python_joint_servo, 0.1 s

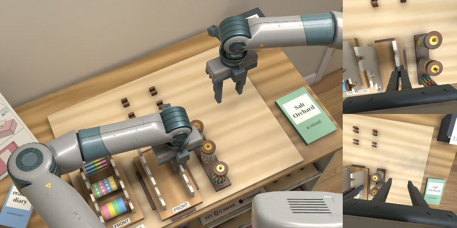R joints 96 40 -88 109 -84 94 -110, 567 -184 178, -1 0 -100, -1 -100 0, 56. L joints 89 21 -97 119 85 -84 98, 469 25 69, 0 0 -100, 0 -100 0, 8. Torso joints 663. Base. Camera -10 209 1279, 47 -17 -87, -42 -90 -5
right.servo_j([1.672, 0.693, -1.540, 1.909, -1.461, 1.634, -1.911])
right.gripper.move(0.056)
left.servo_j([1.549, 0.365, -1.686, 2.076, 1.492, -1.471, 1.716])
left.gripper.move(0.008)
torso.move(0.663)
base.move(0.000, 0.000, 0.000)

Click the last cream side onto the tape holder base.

right.servo_j([1.671, 0.692, -1.541, 1.906, -1.461, 1.634, -1.914])
left.servo_j([1.535, 0.364, -1.695, 2.069, 1.477, -1.464, 1.712])
left.gripper.move(0.000)
